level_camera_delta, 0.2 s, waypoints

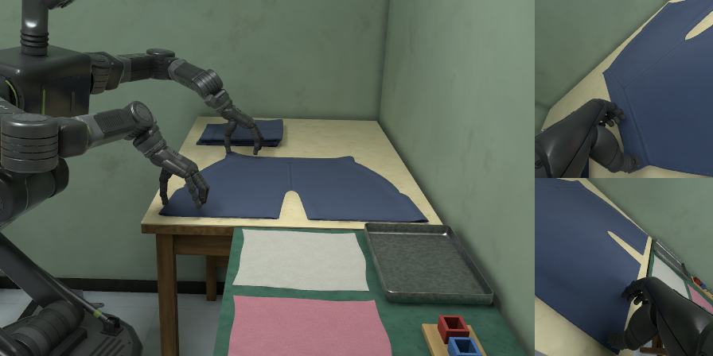R -190 527 1309, 0 100 0, 100 0 -2, 66, tips 15 6 125, 21 87 126, 4 88 125, -12 88 122, -27 90 109. L -65 528 1730, 0 100 0, -100 0 2, 67, tips 15 -6 125, 21 -88 126, 4 -87 125, -12 -88 122, -27 -90 109. Base. Camera 559, 1 34 94, 100 -2 0

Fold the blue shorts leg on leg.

R500504500500500500501t499500500i500500500m500499500r500500500l500500500 L499504500500500500499t500500500i500500500m500501500r500500500l500500500
